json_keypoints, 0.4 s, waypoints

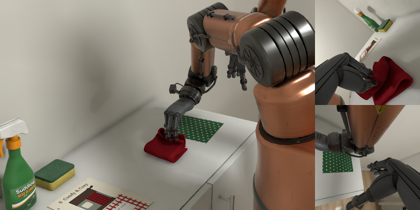R 455 67 200, 0 0 -100, 100 0 0, 81, tips 13 -10 103, 18 89 104, 3 90 105, -11 90 102. L 466 259 48, -23 25 -94, 63 -70 -34, 1, tips 11 -27 104, 17 -41 105, 4 -41 107, -11 -38 102. Camera -807 615 726, 89 -22 -40, -25 -97 0
{"right": {"points": [455.1, 67.4, 319.8, 404.7, 67.4, 199.8, 505.3, 67.2, 199.7], "thumb": [12.5, -10.3, 103.3], "index": [17.8, 89.0, 104.3], "middle": [3.3, 89.6, 105.3], "ring": [-10.6, 89.9, 102.2]}, "left": {"points": [494.5, 229.5, 160.7, 473.2, 251.7, 44.3, 459.8, 266.5, 51.5], "thumb": [11.3, -27.4, 104.4], "index": [17.2, -41.1, 105.1], "middle": [3.6, -41.4, 106.9], "ring": [-10.8, -38.1, 102.1]}}

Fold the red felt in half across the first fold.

{"right": {"points": [455.1, 67.4, 319.8, 404.8, 67.5, 199.8, 505.4, 67.3, 199.7]}, "left": {"points": [495.5, 228.0, 161.6, 474.7, 249.9, 44.9, 460.5, 265.5, 52.6], "thumb": [12.8, -23.9, 104.4], "index": [18.2, -54.6, 106.6], "middle": [2.6, -58.0, 107.9], "ring": [-13.3, -60.7, 106.1]}}
